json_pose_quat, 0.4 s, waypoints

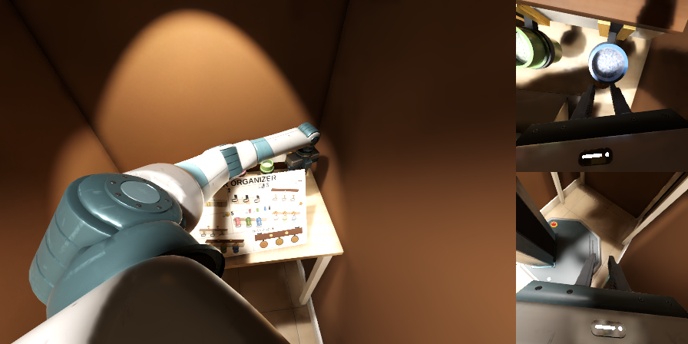R 188 -176 701, 18 56 -81, 98 -17 10, 30. L 678 444 904, 1 5 -100, 96 -29 0, 35. Base. Head 48 46. Camera 107 61 1650, 46 52 -72, 75 -66 0
{"right": {"position": [0.188, -0.176, 0.701], "rotation": [0.163, -0.718, -0.623, -0.265], "gripper": 0.030}, "left": {"position": [0.678, 0.444, 0.904], "rotation": [0.015, -0.802, -0.597, -0.020], "gripper": 0.035}, "base": [0.000, 0.000, 0.000], "head": [0.844, 0.802]}

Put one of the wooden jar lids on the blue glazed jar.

{"left": {"position": [0.679, 0.446, 0.856], "rotation": [0.015, -0.802, -0.597, -0.022]}}
